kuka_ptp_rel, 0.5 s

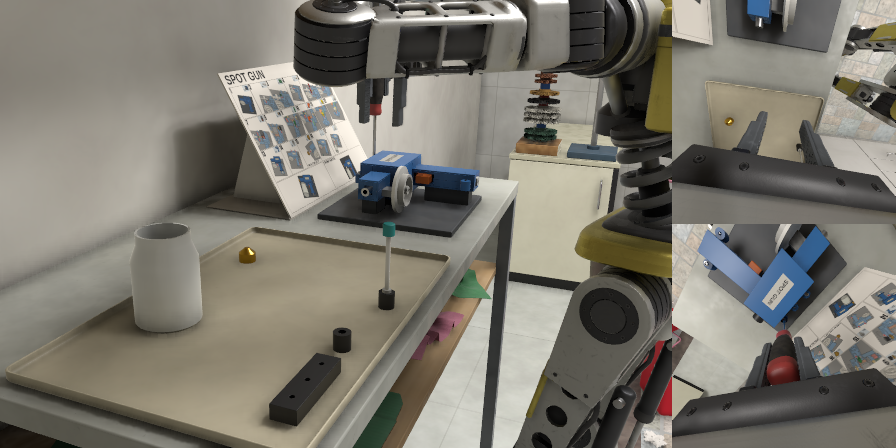R joints 97 5 -88 51 95 -97 -116, 551 -28 223, -2 1 -100, 29 96 0, 29. L joints 83 63 -66 129 99 -106 -8, 329 231 223, 0 0 -100, -97 -26 0, 46. Torso joints 467. Base. Camera -328 1050 391, 64 -70 -31, -74 -68 1

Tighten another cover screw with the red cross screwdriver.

R: PTP_REL {A1 0.27, A2 1.14, A3 -1.35, A4 2.06, A5 0.81, A6 2.00, A7 54.82}
R: GRIP(18.8)
L: PTP_REL {A1 -0.01, A2 -0.06, A3 -0.02, A4 -0.12, A5 -0.03, A6 -0.02, A7 -0.06}
